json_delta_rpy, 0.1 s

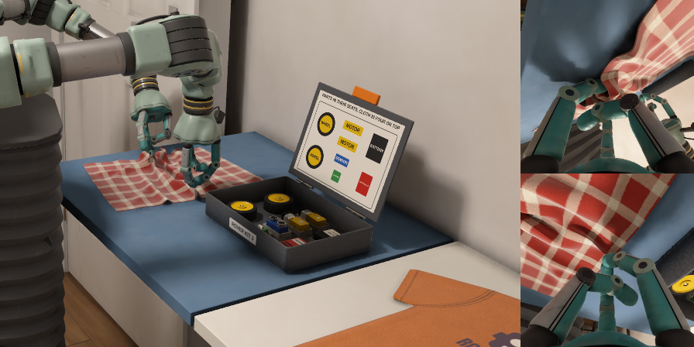R 501 58 817, 0 -1 -100, 29 -96 1, 10, tips 0 28 100, 5 -1 143, -6 3 144. L 470 280 798, 8 -67 -73, 99 -3 14, 59, tips 0 -28 103, 7 -4 146, -66 -38 147. Base. Camera 94 -1545 1494, 30 88 -37, 95 -30 6

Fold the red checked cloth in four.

{"right": {"grip": 0.00}, "left": {"position": {"x": 1.2, "y": -5.1, "z": 0.2}, "rotation": {"roll": -0.2, "pitch": 0.1, "yaw": -0.2}, "grip": 0.42, "index": {"index_x": 1.0, "index_y": 0.3, "index_z": 1.9}}}
